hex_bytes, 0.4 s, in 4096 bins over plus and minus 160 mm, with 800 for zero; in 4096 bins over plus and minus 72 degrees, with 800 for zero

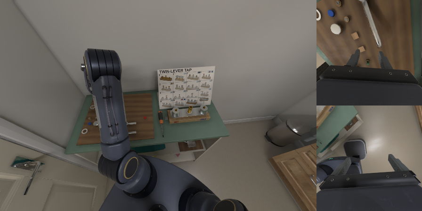R 470 298 100, 0 100 0, 90 0 -43, 110. L -340 602 494, -3 100 1, 37 0 93, 54. Base. Head 25 52. Camera 1585, 0 78 62, 100 0 0

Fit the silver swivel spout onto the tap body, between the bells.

8007F87FE800800800000CBA6EE89681080362681E800800800800800
